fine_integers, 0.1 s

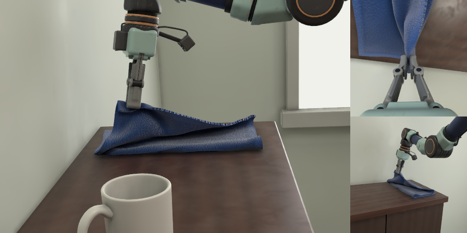R 608 -6 100, 16 17 -97, -35 93 11, 4. Base. Camera 432 958 325, 10 -96 -26, -99 -9 -6
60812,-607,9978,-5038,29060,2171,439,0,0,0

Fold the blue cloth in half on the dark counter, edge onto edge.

62396,-3395,9955,-3096,28969,2767,401,-4,-17,0
